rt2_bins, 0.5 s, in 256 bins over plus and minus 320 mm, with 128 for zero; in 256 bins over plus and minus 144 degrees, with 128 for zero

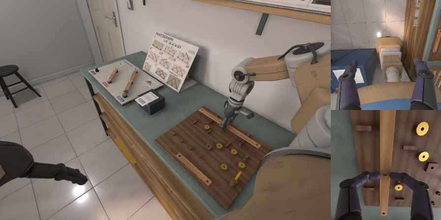R 296 -625 54, 0 0 -100, -3 100 0, 18, tips 0 -19 130, 0 15 131. L 283 48 351, -1 0 -100, 0 -100 0, 126, tips 0 75 146, 0 -74 147. Base. Head -40 42. Camera 81 -58 643, 57 -48 -67, -64 -77 0

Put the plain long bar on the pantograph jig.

0 145 151 159 128 128 142 249 128 128 128 128 128 128 128 128 128 128 128 128 0 128 128 128 128 128 128 128 128 128 128 128
